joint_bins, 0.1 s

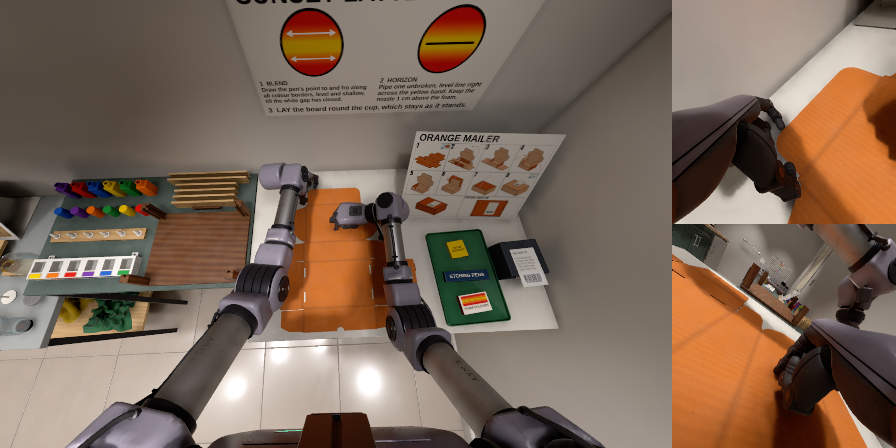R joints 20 -9 75 51 -87 -82, 505 -12 13, 3 39 -92, 8 92 39, 0, tips 21 44 80, 21 50 125, 5 43 74, -11 40 66, -27 37 59. L joints 38 -12 49 8 -64 -12, 636 88 10, -22 -14 -96, -93 34 17, 32, tips 16 -16 108, 24 -82 111, 5 -44 74, -11 -40 66, -27 -38 60. Torso joints 542. Base. Camera 217 -2 780, 36 -1 -93, -2 -100 0

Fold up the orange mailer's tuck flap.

128 128 128 128 128 128 0 128 128 128 128 128 128 128 128 128 128 128 128 128 128 128 127 128 133 127 125 129 46 128 128 128 128 129 128 128 128 128 128 128 128 128 128 128 128 128 128 128
